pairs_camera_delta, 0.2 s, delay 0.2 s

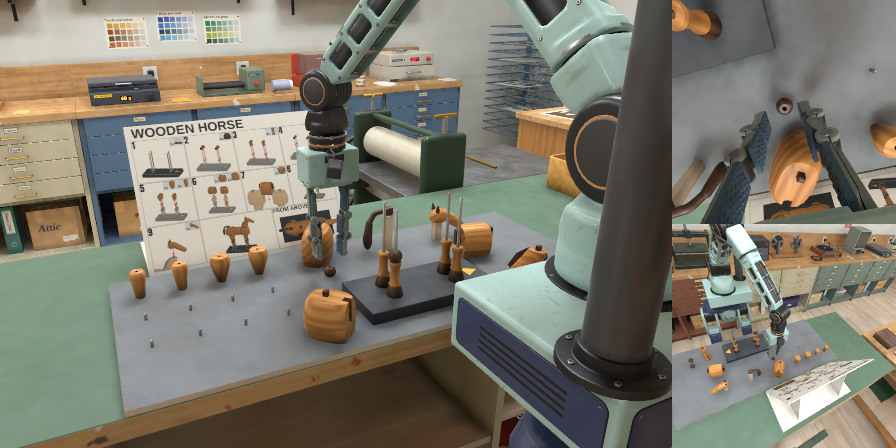R -12 38 1016, 2 93 36, -91 16 -38, 35. Base. Camera 479, -2 -93 -37

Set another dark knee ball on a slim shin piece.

position x=+0 y=+3 z=+1 rotation rx=+0.3 ry=-0.1 rz=+0.2 | base forward=+0 left=+0 turn_left=+0.0
